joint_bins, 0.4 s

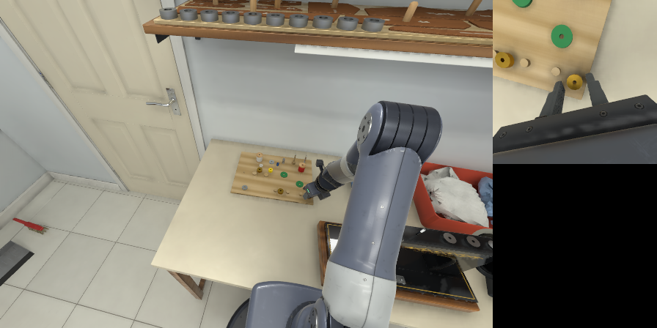R joints 5 52 94 27 22 -61, 543 -3 33, 24 15 -96, 54 -84 1, 38. Torso joints 542. Base. Camera 19 169 766, 65 13 -74, 20 -98 0

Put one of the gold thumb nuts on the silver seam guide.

128 130 128 130 127 126 88 128 128 128 128
